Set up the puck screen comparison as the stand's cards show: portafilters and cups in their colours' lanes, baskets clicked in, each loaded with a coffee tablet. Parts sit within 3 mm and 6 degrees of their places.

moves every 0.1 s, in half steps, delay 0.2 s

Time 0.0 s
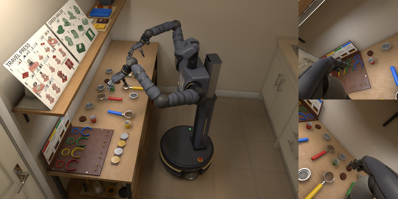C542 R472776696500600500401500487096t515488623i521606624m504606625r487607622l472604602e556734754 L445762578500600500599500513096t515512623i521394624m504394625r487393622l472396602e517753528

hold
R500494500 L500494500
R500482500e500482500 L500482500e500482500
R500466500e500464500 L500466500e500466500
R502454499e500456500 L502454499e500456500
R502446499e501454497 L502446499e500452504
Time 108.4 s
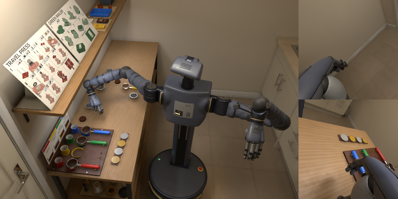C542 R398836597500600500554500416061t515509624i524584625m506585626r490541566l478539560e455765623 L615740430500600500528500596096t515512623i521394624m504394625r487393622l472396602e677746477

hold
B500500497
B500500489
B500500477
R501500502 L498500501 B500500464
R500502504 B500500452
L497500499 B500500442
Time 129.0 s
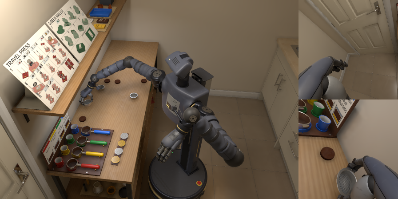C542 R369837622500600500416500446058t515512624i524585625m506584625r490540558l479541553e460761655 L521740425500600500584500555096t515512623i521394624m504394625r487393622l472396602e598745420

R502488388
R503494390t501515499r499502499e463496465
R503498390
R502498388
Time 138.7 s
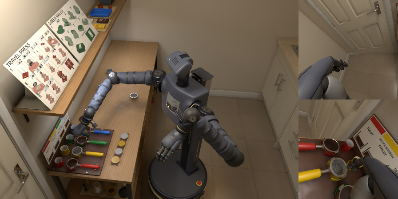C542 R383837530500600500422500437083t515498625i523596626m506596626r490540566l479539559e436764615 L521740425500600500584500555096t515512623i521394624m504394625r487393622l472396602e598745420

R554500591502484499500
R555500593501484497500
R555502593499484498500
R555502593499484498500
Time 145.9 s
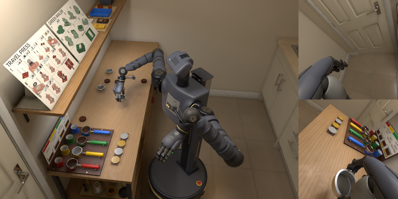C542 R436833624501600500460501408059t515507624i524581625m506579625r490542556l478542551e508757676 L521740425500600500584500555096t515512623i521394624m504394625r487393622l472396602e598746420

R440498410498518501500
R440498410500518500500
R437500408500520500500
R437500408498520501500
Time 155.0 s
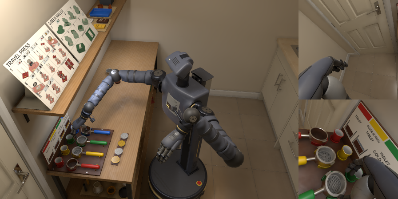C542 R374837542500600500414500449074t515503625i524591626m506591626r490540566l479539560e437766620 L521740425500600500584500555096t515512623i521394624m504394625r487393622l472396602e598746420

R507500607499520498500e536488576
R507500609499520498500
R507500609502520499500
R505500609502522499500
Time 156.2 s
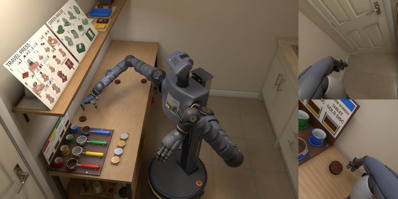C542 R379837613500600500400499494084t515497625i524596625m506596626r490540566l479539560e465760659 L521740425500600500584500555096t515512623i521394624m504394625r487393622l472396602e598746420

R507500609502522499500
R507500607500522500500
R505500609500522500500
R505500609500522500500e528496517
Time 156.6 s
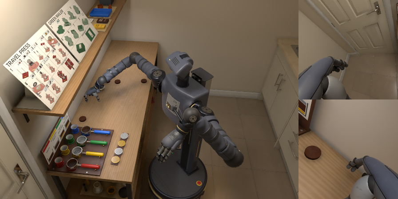C542 R381837637500600500401500511084t515497625i524596625m506596626r490540566l479539560e473757664 L521740425500600500584500555096t515512623i521394624m504394625r487393622l472396602e598746420

R507500609500520500500e525500514 Le503496501
R507500607500520500500e521500511
R507500609500520500500
R508502610502520499500
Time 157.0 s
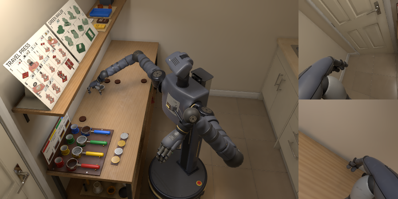C542 R382837657500600500403500524084t515497625i524596625m506596626r490540566l479539560e478757667 L521740425500600500584500555096t515512623i521394624m504394625r487393622l472396602e598745420

R505502607502520499500
R505508603500520500500
R505514592500516500500
R504522567500510500500
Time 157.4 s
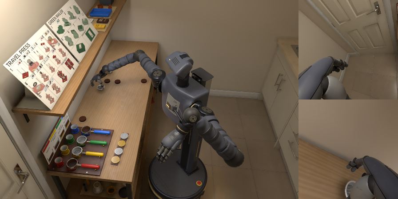C542 R384838684500600500409500540084t515497625i524596625m506596626r490540566l479539560e479757668 L521740425500600500584500555096t515512623i521394624m504394625r487393622l472396602e598746420

R502526538502506499500
R499518515
R500506504
hold
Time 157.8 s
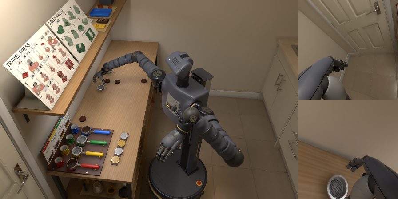C542 R384843694501600500411501545084t515497625i524596625m506596626r490540566l479539560e475758666 L521740425500600500584500555096t515512623i521394624m504394625r487393622l472396602e598746420

hold
hold
hold
hold
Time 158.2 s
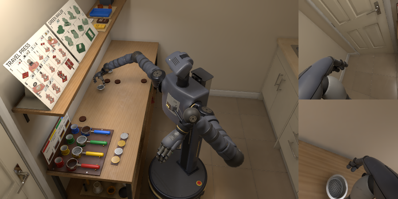C542 R384843694501600500411500545084t515497625i524596625m506596626r490540566l479539560e475758666 L521740425500600500584500555096t515512623i521394624m504394625r487393622l472396602e598746420

R501500497
hold
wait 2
R501518502
R501536504
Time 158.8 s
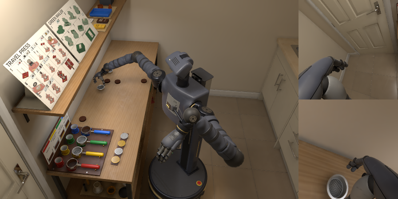C542 R384843693501600500411500545084t515497625i524596625m506596626r490540566l479539560e475758666 L521740425500600500584500555096t515512623i521394624m504394625r487393622l472396602e598745420

R500548500
R501548502
R498538501
R501522502
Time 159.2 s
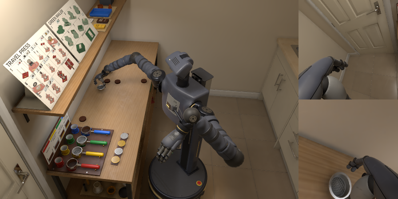C542 R384851693501600500411501545084t515497625i524596625m506596626r490540566l479539560e470760663 L521740425500600500584500555096t515512623i521394624m504394625r487393622l472396602e598746420

R500510500
hold
hold
hold
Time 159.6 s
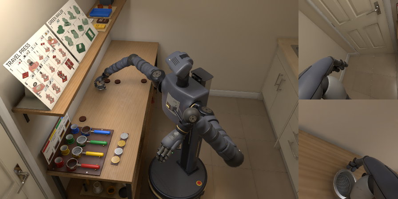C542 R384855694501600500411500545084t515497625i524596625m506596626r490540566l479539560e468761661 L521740425500600500584500555096t515512623i521394624m504394625r487393622l472396602e598746420

Rt500503500i500495500m500495500
hold
Rt500503500i500495500
Rt500503500i500495500m500495500
Rt500503500i500495500m500495500
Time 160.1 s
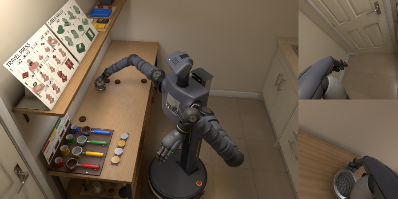C542 R384855694501600500411500545076t515500625i524591625m506591626r490540566l479539560e468761661 L521740425500600500584500555096t515512623i521394624m504394625r487393622l472396602e598746420

Rt500503500i500495500m500495500
Rt500503500i500495500m500495500
Ri500495500m500495500
Rt500503500i500495500m500495500
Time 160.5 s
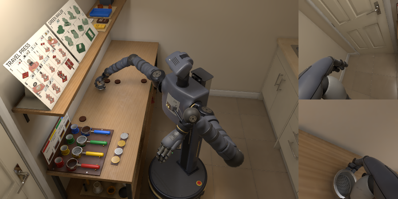C542 R384855694501600500411500545067t515503625i524585625m506585626r490540566l479539560e468761661 L521740425500600500584500555096t515512623i521394624m504394625r487393622l472396602e598746420

Rt500498500i499500500m500495500
Ri500501500m500495500
Rt500499500i500499500m501500500
Rt500507500i500496500m500499499r500500499l500500499
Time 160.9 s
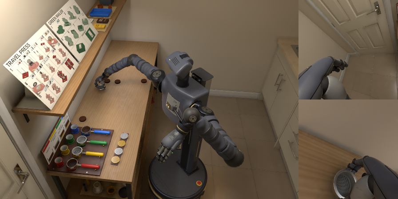C542 R384855694501600500411500545065t515501625i524583625m506580626r490540566l479539560e468761661 L521740425500600500584500555096t515512623i521394624m504394625r487393622l472396602e598746420

Rt500514500i499494500m500497499r500500497l500500497
Rt500516500i499493500m500494499l501500497
Rm500493499r500500497
Rt501514499i500491499m500491498r500500497l501501498
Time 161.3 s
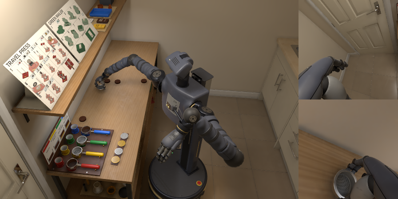C542 R384855694501600500411500545061t515505625i523582625m506580625r490540564l479539557e468761661 L521740425500600500584500555096t515512623i521394624m504394625r487393622l472396602e598746420

Rl501500498
R500494500r500500497l500500498
R500484500t501514500r500500497l500500498
R502468499
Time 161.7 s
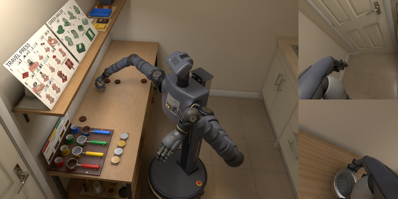C542 R384855694501600500411500545058t515506624i524580625m506578625r490540561l479540555e468761661 L521740425500600500584500555096t515512623i521394624m504394625r487393622l472396602e598746420

R505448496498498501500r500501497l500501498
R511432485498494501500
R523420470500492500500e573478539
R533422453500490500500m500494499r500501499l500501498e583482537
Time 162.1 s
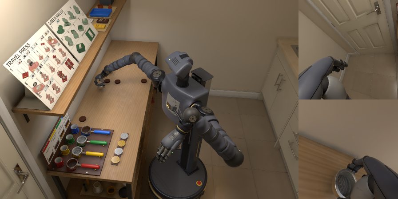C542 R386843691500600500410500543058t515506624i524580625m506578625r490541557l479541552e475758666 L521740425500600500584500555096t515512623i521394624m504394625r487393622l472396602e598745420

R547440437500490500500
R557464425500488500500
R562486416500488500500r499501499
R562500416497490499500
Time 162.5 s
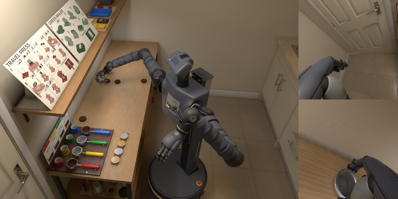C542 R396831678499600501406499535058t515506624i524580625m506579625r490542556l478542551e492753673 L521740425500600500584500555096t515512623i521394624m504394625r487393622l472396602e598746420

R559508420497492499500e544492509
R548512435499492498500e530498506
R533520457e514504503
R517518476
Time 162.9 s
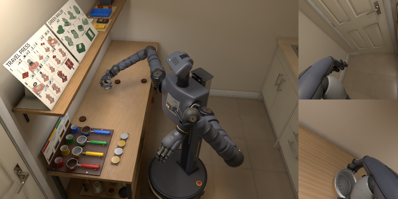C542 R407832663500600501405499530058t515506624i524580625m506579625r490542556l478542551e502751675 L521740425500600500584500555096t515512623i521394624m504394625r487393622l472396602e598746420

R505510492
hold
hold
hold
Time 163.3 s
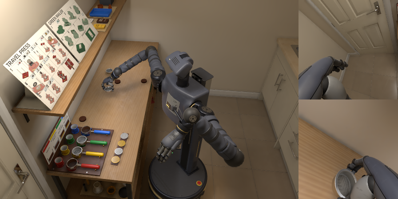C542 R409835660500600500405500530058t515506624i524580625m506579625r490542556l478542551e502752675 L521740425500600500584500555096t515512623i521394624m504394625r487393622l472396602e598745420

B500500502
B500500509
B500500520
R501500497 L502500499 B500500532
R500498496 B500500542
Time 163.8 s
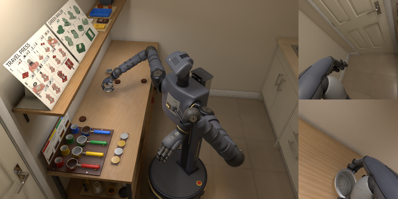C542 R406835656500600500404500527058t515506624i524580625m506579625r490542556l478542551e499752673 L524740424500600500582500557096t515512623i521394624m504394625r487393622l472396602e602745421

Rt502514500r500501500 L504500499 B500500551
R499500498 B500500558
R499500498500498500500 L502500499 B500500565
L502500499 B500500571
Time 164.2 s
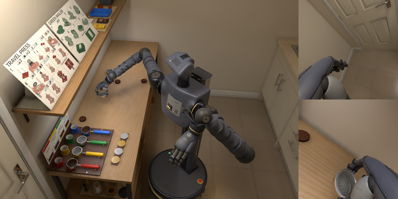C542 R395834636500600500401500515058t516506624i524580625m506579625r490543556l478542551e482752663 L541740420500600500574500567096t515512623i521394624m504394625r487393622l472396602e621745429

B500500575
B500500578
B500500579
R500500500 B500500580
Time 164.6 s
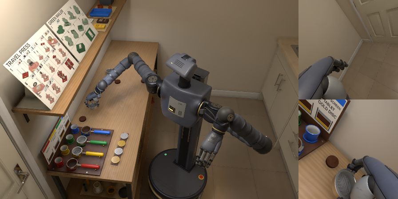C542 R381835598500600500400500492058t516506624i524580625m506579625r490543556l478542551e460752643 L571740419500600500558500581096t515512623i521394624m504394625r487393622l472396602e648745446

B500500578
B500500575
B500500570
B500500564
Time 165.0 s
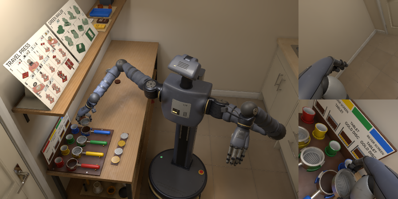C542 R376835554500600500405500469058t516506624i524580625m506579625r490543556l478542551e443752617 L603740426500600500537500593096t515512623i521394624m504394625r487393622l472396602e672745470

B500500557
B500500549
R499500503 B500500540
B500500530
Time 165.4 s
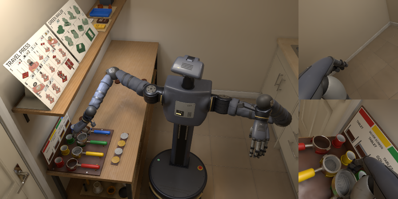C542 R381835517500600500413500450058t516506624i524580625m506579625r490543556l478542551e434752595 L629740437500600500518500598096t515512623i521394624m504394625r487393622l472396602e685745490

R499500503 L497500499 B500500519
R499500503 B500500509
R500500504 L497500499
hold
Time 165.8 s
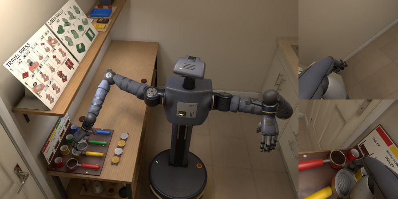C542 R383835506500600500417500445058t516506624i524580625m506579625r490543556l478542551e432751587 L636740442500600500511500599096t515512623i521394624m504394625r487393622l472396602e689745498

R500500500
hold
R500500500500502500500t500513500
hold
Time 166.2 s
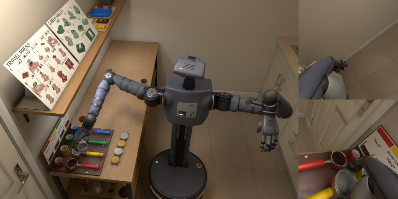C542 R383835506500600500417500445058t516506624i524580625m506579625r490543556l478542551e432751587 L636740442500600500511500599096t515512623i521394624m504394625r487393622l472396602e689745498

hold
R491500486500498500500
R480500471500494500500
R466500451500488500500
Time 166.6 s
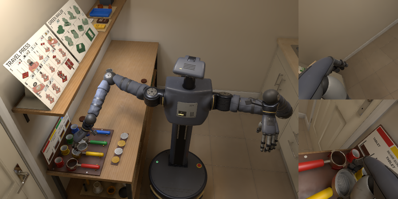C542 R383835505500600500416500445058t516506624i524580625m506578625r490543556l478542551e431752586 L636740442500600500511500599096t515512623i521394624m504394625r487393622l472396602e689745498

R454500436500484500500
R449502428500482500500
R452506431500482500500
R465512447498488501500
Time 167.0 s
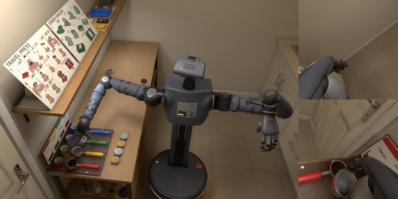C542 R374835493501600501423501436058t516506624i524580625m506578625r490543556l478542551e425753573 L636740442500600500511500599096t515512623i521394624m504394625r487393622l472396602e689745498

R478514470
R489510489
hold
hold
